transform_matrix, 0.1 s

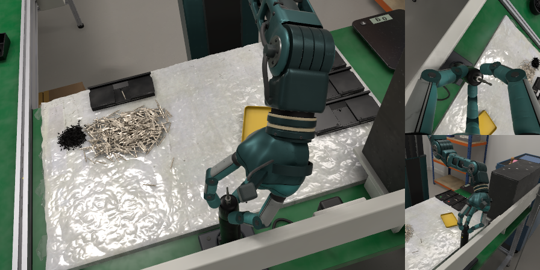R 628 -196 208, -2 -54 -84, -99 -12 10, 27, tips 0 -17 152, 20 11 152, -23 13 152. Camera 883 -258 727, -60 9 -79, 27 96 -10
matrix: 0.150 -0.988 -0.021 0.628 -0.831 -0.115 -0.544 -0.196 0.535 0.099 -0.839 0.208; gripper: 0.027; thumb: 0.000 -0.017 0.152; index: 0.020 0.011 0.152; middle: -0.023 0.013 0.152

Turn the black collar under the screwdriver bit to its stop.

matrix: 0.149 -0.989 -0.018 0.628 -0.829 -0.115 -0.547 -0.196 0.539 0.096 -0.837 0.204; gripper: 0.013; thumb: 0.000 -0.004 0.145; index: -0.001 0.000 0.141; middle: -0.001 0.001 0.141
